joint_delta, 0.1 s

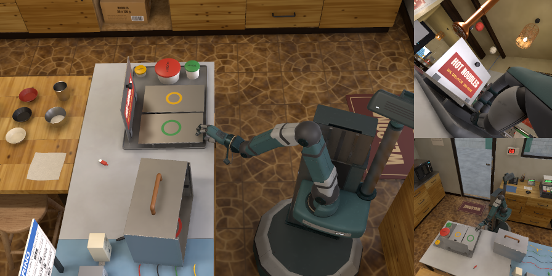R joints 100 15 129 -57 3, -24 -594 38, -11 -83 -55, -13 -54 83, 4, tips 15 34 123, 20 51 124, 4 55 126. Torso joints 339. Base. Camera 1184 -56 1775, -55 -23 -80, -34 94 -3

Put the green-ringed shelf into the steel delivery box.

R509482528487500496t503515495i500492497m501490495 B500500500
